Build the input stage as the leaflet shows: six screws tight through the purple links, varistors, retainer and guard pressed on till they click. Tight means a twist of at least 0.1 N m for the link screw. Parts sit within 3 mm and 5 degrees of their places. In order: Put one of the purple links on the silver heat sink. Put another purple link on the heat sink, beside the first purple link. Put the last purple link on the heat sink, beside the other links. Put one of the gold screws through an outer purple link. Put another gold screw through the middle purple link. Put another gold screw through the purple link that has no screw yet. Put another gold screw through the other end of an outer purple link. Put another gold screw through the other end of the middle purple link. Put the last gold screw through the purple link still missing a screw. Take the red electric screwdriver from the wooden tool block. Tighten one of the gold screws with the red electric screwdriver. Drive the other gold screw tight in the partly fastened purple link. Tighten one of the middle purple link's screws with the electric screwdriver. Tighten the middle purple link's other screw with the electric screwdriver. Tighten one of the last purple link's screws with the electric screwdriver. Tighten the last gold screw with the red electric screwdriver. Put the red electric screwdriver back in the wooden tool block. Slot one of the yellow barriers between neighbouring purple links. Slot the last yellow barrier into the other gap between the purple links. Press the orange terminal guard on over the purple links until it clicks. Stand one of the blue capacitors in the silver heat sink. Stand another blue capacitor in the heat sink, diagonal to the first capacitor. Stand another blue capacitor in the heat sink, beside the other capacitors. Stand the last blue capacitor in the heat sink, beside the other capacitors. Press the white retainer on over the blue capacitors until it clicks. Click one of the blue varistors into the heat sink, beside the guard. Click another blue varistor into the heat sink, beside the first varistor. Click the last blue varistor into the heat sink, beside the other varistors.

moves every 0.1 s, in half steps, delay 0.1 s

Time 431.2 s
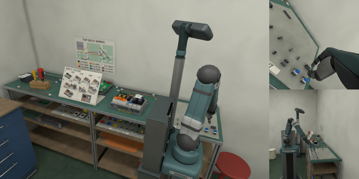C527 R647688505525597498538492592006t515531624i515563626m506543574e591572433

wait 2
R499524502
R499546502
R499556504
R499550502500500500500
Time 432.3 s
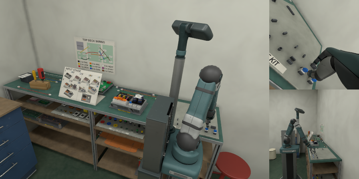C527 R647700505525597498538492592006t515531624i515563626m506543574e597575441

hold
hold
R497516500500498497500
R496530499498496496500
R496538499
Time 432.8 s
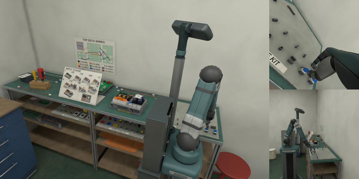C527 R647703505526596499537491593006t515531624i515563626m506543574e599577444

R497534500
R498522499
hold
R500500500500500500500
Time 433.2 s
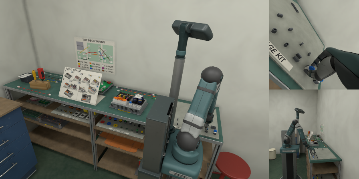C527 R647707505527596498536492593006t515531624i515563626m506543574e602579447

hold
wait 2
Rt500504500i501493499
hold
Rt500504500i501494500
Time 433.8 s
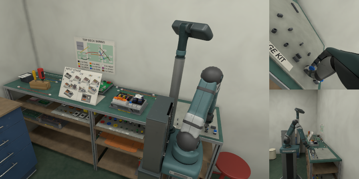C527 R647707505527596498536492593003t516533624i516559626m506543574e602579447

Rt499504500i500496500
Rt499504500i500496500
Rt500504500i501495500
Rt500501499i500497499
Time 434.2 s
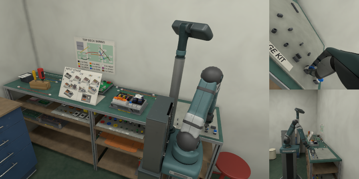C527 R647707505527596498536492593000t515537625i516555626m506543574e602579447

Rt501505498i501493497m500500498
Rt501507497i501491496m501500497
R498500499i501494497m501500497
Rt501509497i501495497m500500497
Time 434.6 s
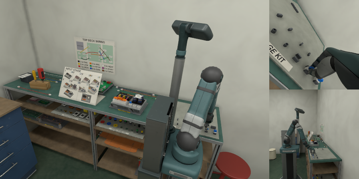C527 R647707506527596499536491593000t515536624i516552626m506543572e602579447

Rm500500497
Rt501508498m500500497
hold
Rm500500497
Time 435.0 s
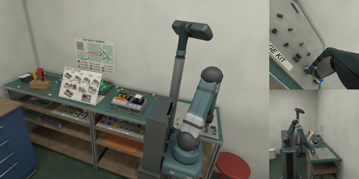C527 R646707505526596498536492593000t515538624i516554625m506543569e602579447

R500488500
R500470500
R504446495t500506498m500500497
R510426490500504500500
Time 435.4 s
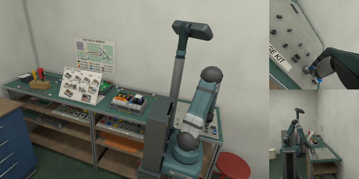C527 R646703505526596498536492593000t515538624i516554625m506543566e598576443

R518418486502506501500
R521420483503508500500t501506498m500501498
R517442485
R509472492500502500500
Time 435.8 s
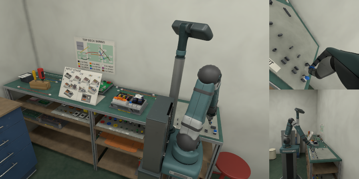C527 R650687502527596499540490591000t515538624i516554625m507544563e590572431

R504494498
hold
hold
hold
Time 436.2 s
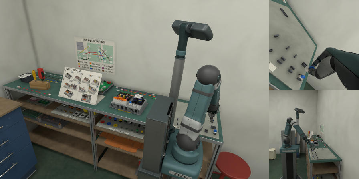C527 R650686502527596498540491591000t515538624i516554625m507545563e589571430

hold
R503500500
hold
hold
R500500500500500500500
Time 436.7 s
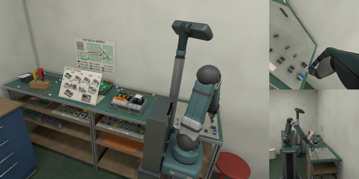C527 R651686502527596498540491591000t515538624i516554625m507545563e589571430

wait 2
B497500500
B490500500
B482500500
B474500500
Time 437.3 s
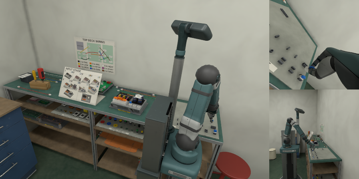C527 R647686503527596498540491591000t515538624i516554625m507545563e586571432

B467500501
B460500501
B454500501
B448500500
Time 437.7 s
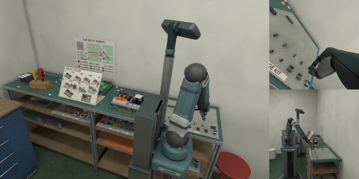C527 R633686509527596498540491591000t515538624i516554625m507545563e571571437

B442500500
B437500500
B433500501
B430500501
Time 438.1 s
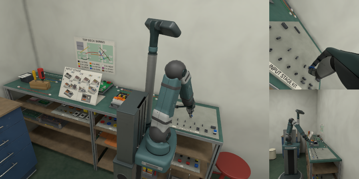C527 R609686517527596498540491591000t515538624i516554625m507545563e548571445

B427500501
B424500501
B423500501
B423500501
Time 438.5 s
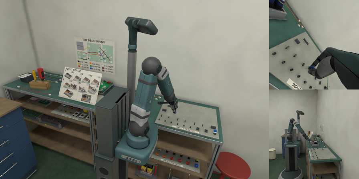C527 R580686528527596498540491591000t515538624i516554625m507545563e519571456

B423500501
B423500501
B425500501
B428500501
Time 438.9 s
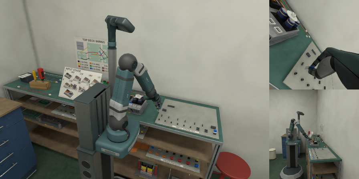C527 R550686538527596498540491591000t515538624i516554625m507545563e490571466

B432500501
B436500501
B440500500
B446500500
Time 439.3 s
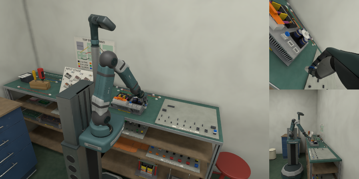C527 R525686547527596498540491591000t515538624i516554625m507545563e465571475

B452500500
B458500501
B464500501
B472500500
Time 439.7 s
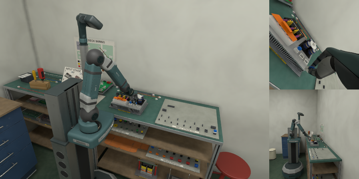C527 R508686553527596498539491591000t515538624i516554625m507545563e448571481

B479500500
B487500500
hold
hold
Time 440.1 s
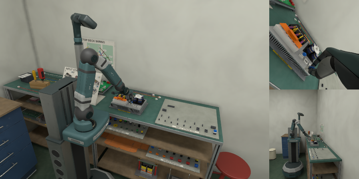C527 R502686556527596498539491591000t515538624i516554625m507545563e442571483

hold
hold
hold
hold
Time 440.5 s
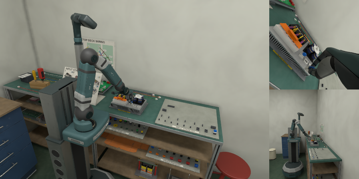C527 R502686555527596498539491591000t515538624i516554625m507545563e442571483

hold
hold
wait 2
R518488532499500504500
R535482563495502509500
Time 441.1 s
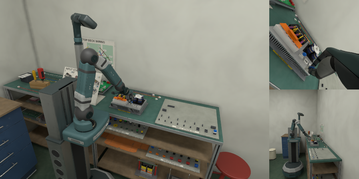C527 R503686556527596498540491591000t515538624i516554625m507545563e443572484

R542506576494502511500
R535538565495502509500
R520548539
R506540515
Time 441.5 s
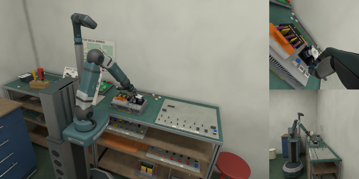C527 R510688569520598494541497591000t515538624i516554625m507545563e452577496

R499522502
hold
hold
hold
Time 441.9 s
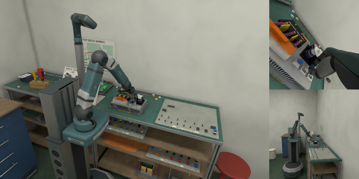C527 R511693570520598495541497591000t515538624i516554625m507545563e453577498

hold
hold
hold
R497500500
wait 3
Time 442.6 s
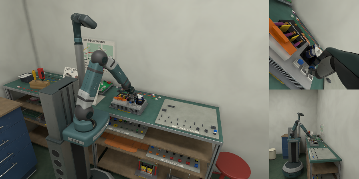C527 R510693570520598495541496591000t515538624i516554625m507545563e453577498

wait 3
R501500498500504503500
R501502498502506504500
R501504498502506504500
R500506497
R500510497
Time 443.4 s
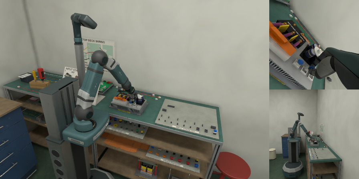C527 R510693570517598495544497590000t515538624i516554625m507545563e454578498

R498512499
R499514502
R496512502
R496508502
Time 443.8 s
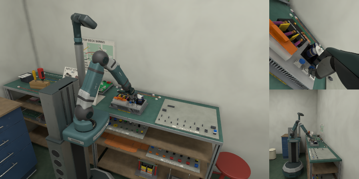C527 R510696570517598495544497590000t515538624i516554625m507545563e455579499

hold
Rt502506498
hold
R500500500
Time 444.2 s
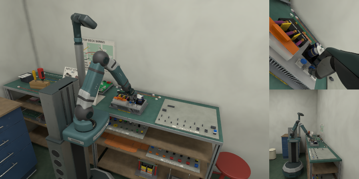C527 R510696570517598495544497590000t515538624i516554625m507545563e455579500

R500506500
R500510500
R500514500
R498514499
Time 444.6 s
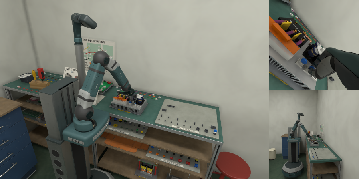C527 R510697570517598495544496590000t515538624i516554625m507545563e456579500

R498518499
R498522499499500502500
hold
Rt501505499i501495498m500500501
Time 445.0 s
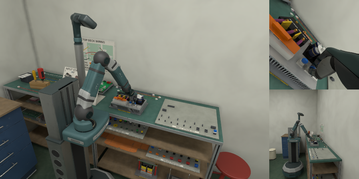C527 R510698570518598496544496590000t515537623i516554625m507545563e456580501

hold
hold
R498512499m500500502
R498504499
R498496499
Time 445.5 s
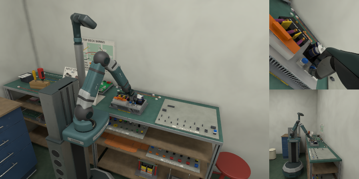C527 R510698570517598496544496590000t515538624i516554625m507545564e456579501

R498490499
R498490499t501506498i501493498
Ri501492498m500500499
Rm500500498
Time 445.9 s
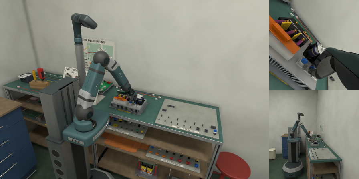C527 R510697570517598495544497590000t515538624i516555625m507545565e455579500

hold
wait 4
Rt500503499i501496498
Rt500501500i500501500
Rt500498500i500502500
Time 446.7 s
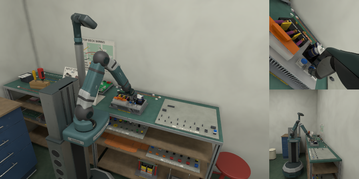C527 R510697570517598495544497590000t515537624i516555625m507545563e455579500

Rt500496500i499504500
Rt500494500i499507500m500500502
Rt500496500m500499505
Ri499504500m500499504
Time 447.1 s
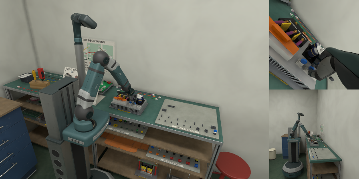C527 R510697570517598495544497590005t515532624i515561626m507544565e455579500

Ri500501500m500499507
hold
Rm500500505
hold
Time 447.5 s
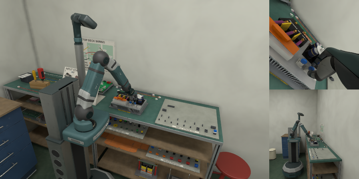C527 R510697570517598495544497590006t515532624i515563626m507543573e455579500

Rm499500502
hold
R500488500
R501466498
R504456478499498494500
R510464442499494484500
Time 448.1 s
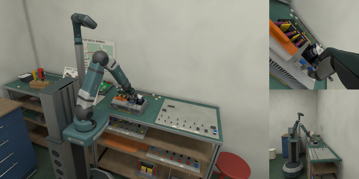C527 R510692570517598495544497590006t515532624i516562626m506543574e453577496

R511480415498492476500
R510492409497492475500
R507498429496494479500
R504500462
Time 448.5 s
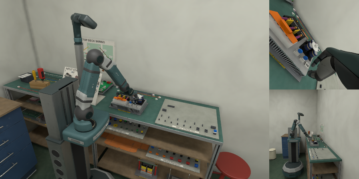C527 R512689554533594495538491592006t515532624i516562626m506543574e447573487

hold
hold
hold
R501500498
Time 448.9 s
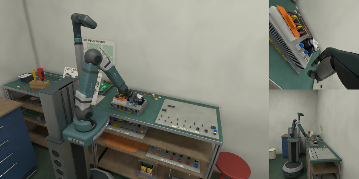C527 R513689551535593495538491592006t515532624i516562626m506543574e447573486

hold
R501500498
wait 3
B501500500
B506500500
B514500500
